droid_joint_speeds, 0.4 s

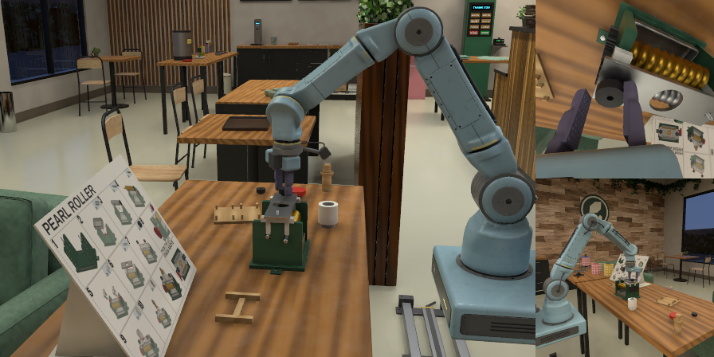R joints 0 25 -2 104 -15 60 -53, 543 -10 143, 0 0 -100, -57 82 0, 39. Torso joints 496. Base. Camera 399 1298 547, 14 -95 -27, -99 -14 0

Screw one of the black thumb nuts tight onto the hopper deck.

[0.00, 0.00, 0.00, 0.00, 0.00, 0.00, 0.00, 1.00, 0.000, 0.000, 0.000, 0.000]
